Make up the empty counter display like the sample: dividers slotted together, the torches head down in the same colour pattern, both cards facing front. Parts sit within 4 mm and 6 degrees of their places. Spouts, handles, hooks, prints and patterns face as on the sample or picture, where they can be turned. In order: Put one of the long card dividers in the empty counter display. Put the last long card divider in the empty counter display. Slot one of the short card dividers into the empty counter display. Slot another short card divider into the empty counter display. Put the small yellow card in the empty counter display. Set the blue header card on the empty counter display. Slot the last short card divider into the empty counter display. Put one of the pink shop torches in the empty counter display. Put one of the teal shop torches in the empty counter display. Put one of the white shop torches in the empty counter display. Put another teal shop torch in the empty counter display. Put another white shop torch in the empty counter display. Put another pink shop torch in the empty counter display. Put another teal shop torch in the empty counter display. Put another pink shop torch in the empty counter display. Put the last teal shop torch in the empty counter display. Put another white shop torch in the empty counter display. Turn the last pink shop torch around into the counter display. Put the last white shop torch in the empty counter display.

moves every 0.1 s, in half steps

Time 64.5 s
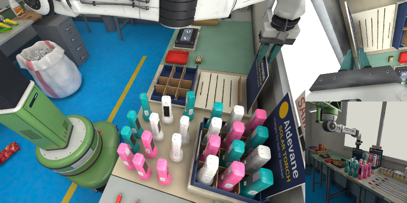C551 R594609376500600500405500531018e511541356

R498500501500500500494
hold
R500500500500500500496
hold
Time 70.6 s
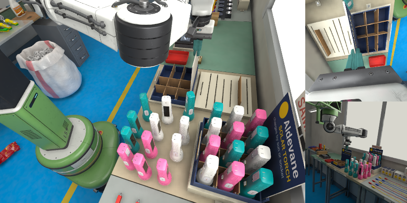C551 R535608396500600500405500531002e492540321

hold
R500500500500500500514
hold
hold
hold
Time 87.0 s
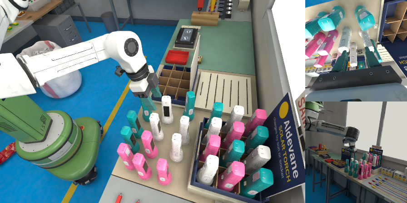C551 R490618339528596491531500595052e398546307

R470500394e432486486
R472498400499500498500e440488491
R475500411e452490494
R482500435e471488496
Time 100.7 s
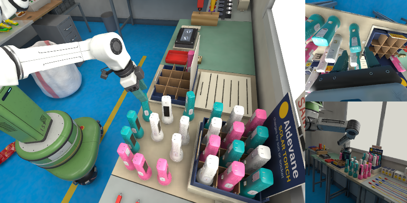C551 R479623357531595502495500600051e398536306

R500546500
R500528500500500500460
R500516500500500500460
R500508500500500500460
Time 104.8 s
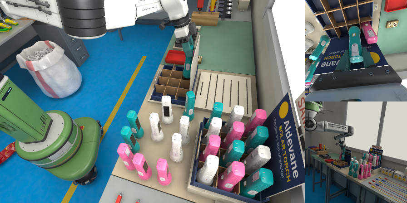C551 R530613405530595490531500595038e457538348

R500512500
R500518500
R500522500e503508505
R500530500e499514503
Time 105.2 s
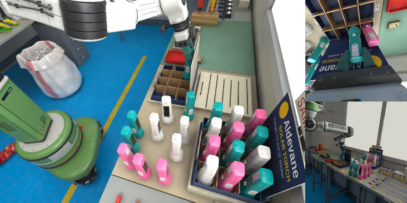C551 R530618404530595490531500595038e457540348

R498538501e502520506
R498542501
R500542500
R500534500
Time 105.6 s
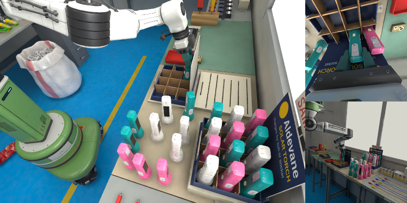C551 R530626405530595490531500595038e457545350

R500526500
R500516500
R498512501
hold
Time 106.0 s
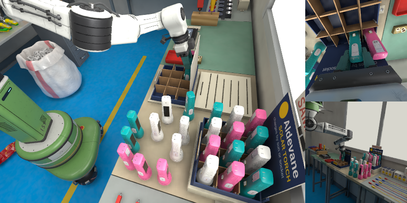C551 R530630405530595490531500595038e457549350

hold
R499500498501500502513
hold
hold
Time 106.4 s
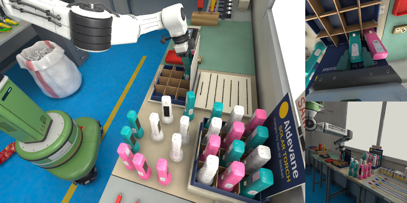C551 R530630405529595491531500595038e457549350

hold
hold
hold
R500496500
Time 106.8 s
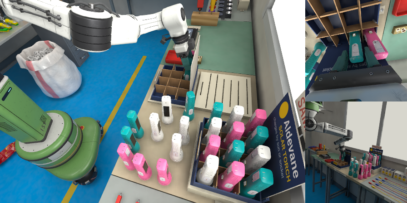C551 R530630405529595491531500595051e457549350

R496486501
R491472501e500476493
R481456494
R472450478500504500500
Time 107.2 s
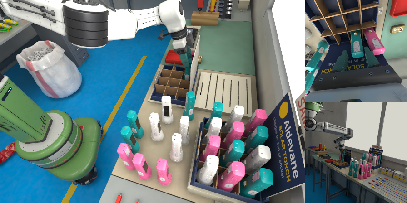C551 R527624404529595490531500595051e456545348

R463460450500522500500
R458476429500542500500e467486452
R460488421500558500500e469492458
R463494421500566500500e472502466
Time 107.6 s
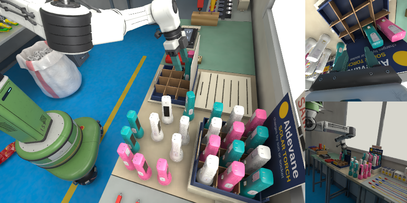C551 R520619391526595483556500583051e450541338

R464498423500568500500e475506471
R464498423500568500500e472506471
R462498424498566501500e473504472
R463498426498566501500e476504475
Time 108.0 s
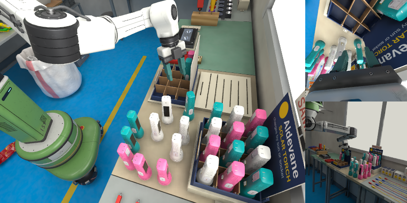C551 R511619373513595472591500541051e444542332

R462500427500568500500e472508473
R462496427500568500500e469510473
R462496427500562500500e465508471
R463498429500552500500e465502471
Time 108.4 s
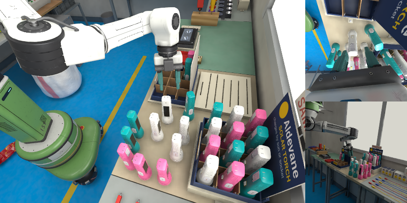C551 R503618357499595469600500495051e437544326

R472498442500530500500
R483498461500512500500
R492498481
hold
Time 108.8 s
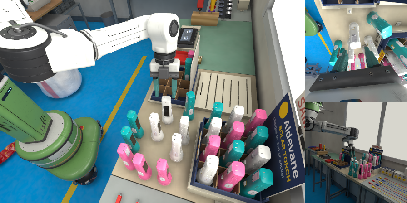C551 R500618350496595470599500485051e432544322

hold
hold
hold
R500512500
R501528502
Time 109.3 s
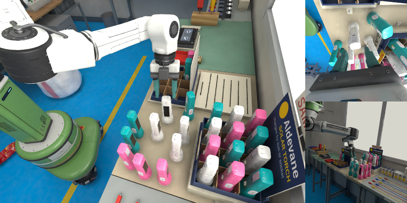C551 R500620350496595469599500485051e432545322

R499544503500498500500
R498554501e502526506
R499546498
R500530500500500500460
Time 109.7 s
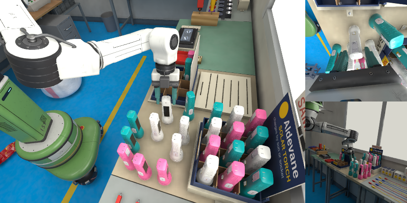C551 R500629350496595469599500486051e432550323

R500516500500500500460
R500508500500500500460
hold
hold
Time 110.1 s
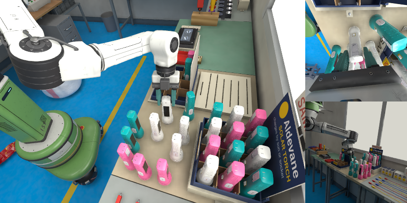C551 R500631350496595469599500486041e433552324

R500498500500500500460
R500498500500500500490
R500498500500500500490
R500500500500500500490
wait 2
R498484501
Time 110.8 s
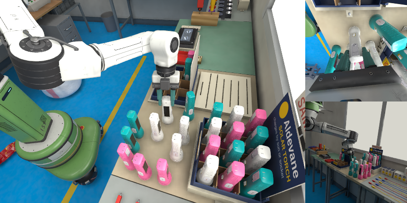C551 R500631350496595469599500486038e433552324

R499466503500498500500
R507442510500482500500e500462493
R515428519500462500500e503446493
R524430535500446500500e510448500
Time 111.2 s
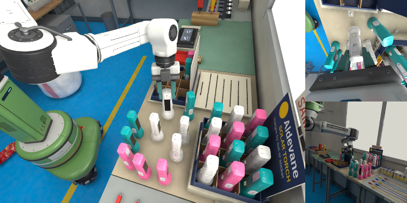C551 R502620352500595469600500500038e433544322

R532442546500436500500e515460507
R537458557500432500500e518470512
R540472562500432500500e524478517
R544484567500432500500e528482522
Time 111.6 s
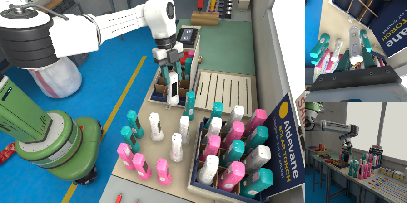C551 R509611363515595473588500547038e437537325

R543492570500430500500
R545496571500430500500
R543504572500432500500
R544504574500438500500e532502532
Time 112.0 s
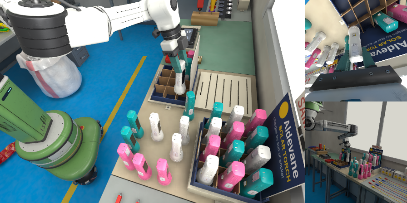C551 R518610377525595482559500580038e443537330

R542508571500448500500e535500537
R530512554500468500500e529506531
R517514532e516512520
R507508514502498499500e511506512
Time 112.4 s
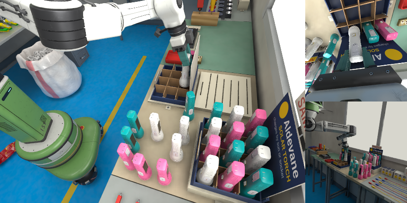C551 R525613390529595490531500595038e449538337

hold
hold
hold
R502504499
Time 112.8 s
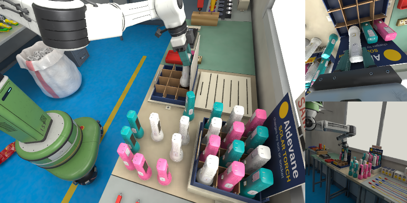C551 R526613391529595491531500595038e449538337

R503510501
R503518501
R500524500
R498532501
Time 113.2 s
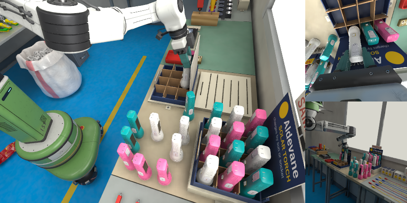C551 R526617391529595491531500595038e449541338

R498538501
R500542500
R499542498e501524504
R499534498e505516507
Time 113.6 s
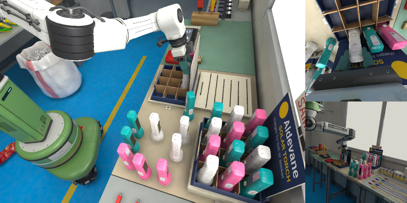C551 R526626391529595490531500595038e449546339

R500526500
R500516500
R498510501
R500504500
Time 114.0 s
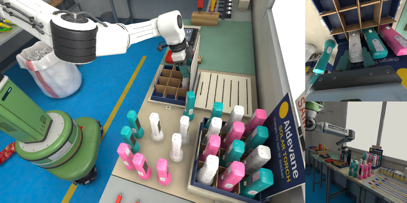C551 R526630391529595491531500595038e450549340

hold
hold
hold
R498502501500500500513
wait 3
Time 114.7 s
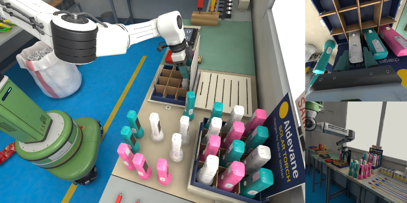C551 R526631391529595491531500595048e450549340

hold
hold
R497490499
R494478502
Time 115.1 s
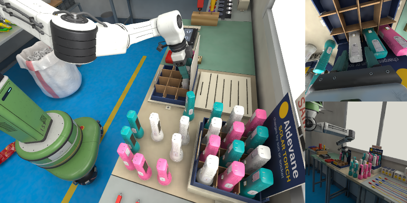C551 R526629391529595491531500595051e450549339

R487454502
R477428506e494452485
R477408494500494500500e485438474
R481404472500486500500e471432462
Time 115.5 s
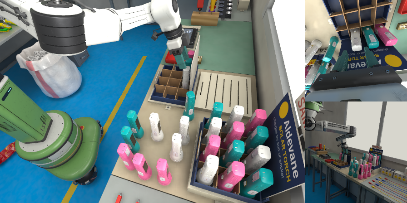C551 R522613390530595491528500596051e447540336

R491412445500480500500
R502428426498476501500
R509440411499474503500
R512448404501472502500e448460460
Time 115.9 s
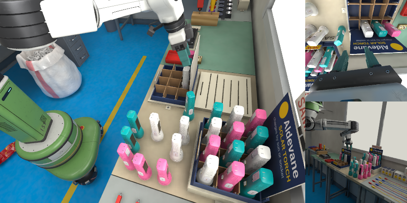C551 R522600376530595496513500599051e438529326

R514458405500474500500
R514474408499476498500
R511510424500476500500
R506552449500478500500e486532487
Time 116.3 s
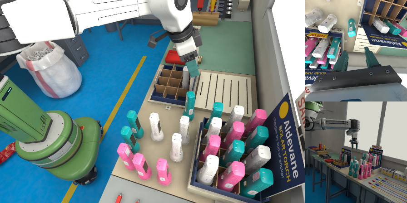C551 R525597356531595503493500600051e429527320

R505582475500480500500e501544497
R500596490500482500500
R499584498500486500500
R501560502
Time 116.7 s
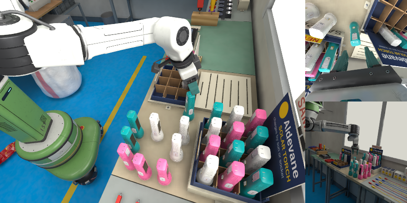C551 R525615354530595506481499598051e430538320

R501532502499498498500
hold
hold
R500500500
R500500500
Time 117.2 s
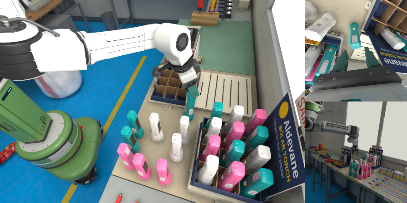C551 R525618354531595506481500598051e430541320

hold
hold
R498498501
hold
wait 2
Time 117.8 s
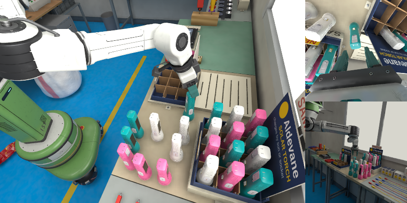C551 R525618354531595506481500598051e430541320

R501512502
R502526503
R502544503e508524509
R500552500500498500500e508524509
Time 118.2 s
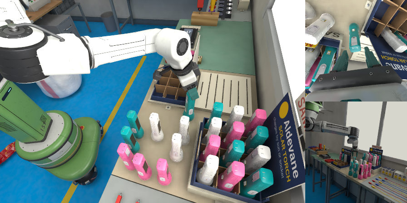C551 R526622355531595506481500598051e431544321

R497546499
R498532501500500500460
R500514500500500500460
R500508500500500500460
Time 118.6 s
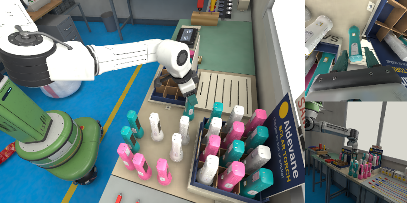C551 R525631355530595506480500598051e431548322

hold
hold
R500498500500500500460
R500498500500500500490
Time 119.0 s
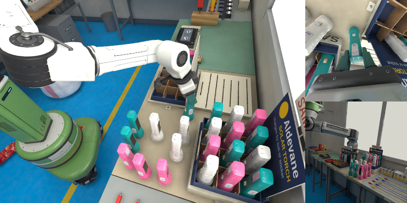C551 R525631355530595506480500598038e431548322

R500498500500500500490
R500498500500500500490
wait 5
R498484501
R498466501500502500500
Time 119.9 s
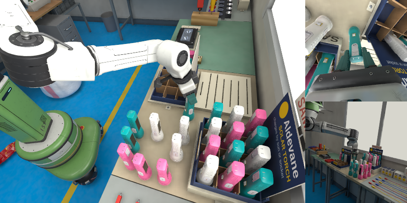C551 R525630355530595506480500598038e431547322

R492438503500508500500
R480420506500518500500e487450485
R458416517500528500500
R437432529500532500500
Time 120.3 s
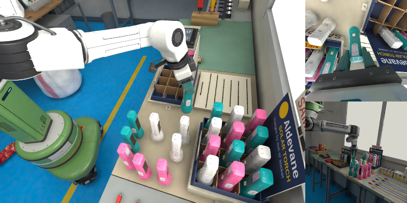C551 R521615357531595502492500600038e428538318

R425460540500534500500
R428486547500532500500
R464500554501530502500e513504508
R509502555501526502500e547506529
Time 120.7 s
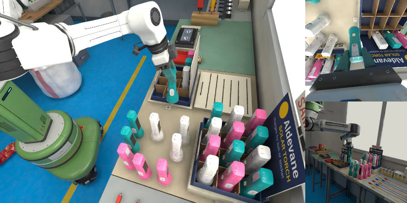C551 R508610366531595495516500599038e424537316

R549506554500524500500e572510548
R567510548500522500500e575518555
R557512533500514500500e555516545
R533516519500506500500e531514527
